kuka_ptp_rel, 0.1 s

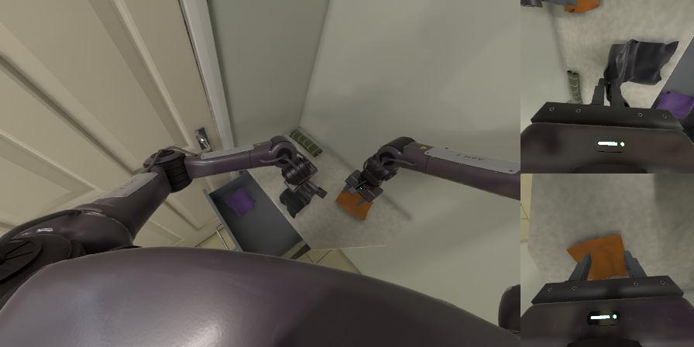R joints 89 50 -122 88 -57 0 -7, 481 -315 877, 0 0 -100, 71 71 0, 60. L joints 56 12 -78 89 -59 -49 8, 493 -106 943, 42 -27 -87, -62 62 -49, 9. Torso joints 833. Base. Head 9 57. Camera 126 8 1530, 53 8 -84, 15 -99 0

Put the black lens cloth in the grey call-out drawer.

L: PTP_REL {A1 0.06, A2 -0.95, A3 -0.40, A4 -2.06, A5 1.05, A6 0.63, A7 -1.18}
L: GRIP(5.4)
